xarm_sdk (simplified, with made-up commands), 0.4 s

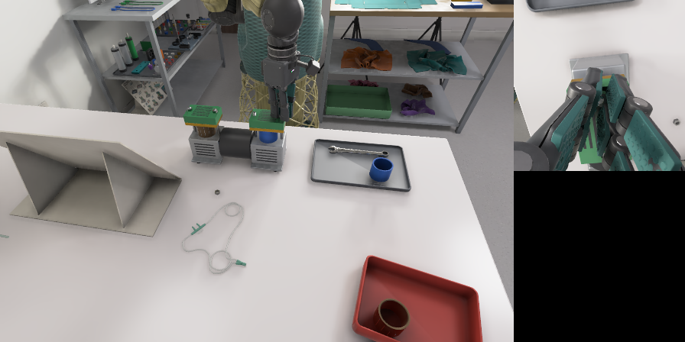R 760 71 175, 1 0 -100, 89 -45 0, 8. Base. Camera 1402 114 603, -69 -13 -71, -13 99 -5
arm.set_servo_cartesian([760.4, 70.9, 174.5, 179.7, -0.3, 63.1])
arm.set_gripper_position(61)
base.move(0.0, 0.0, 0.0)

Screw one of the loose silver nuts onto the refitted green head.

arm.set_servo_cartesian([760.6, 70.6, 176.5, 179.8, -0.3, 63.0])
arm.set_gripper_position(153)
base.move(-0.2, 0.0, 0.0)
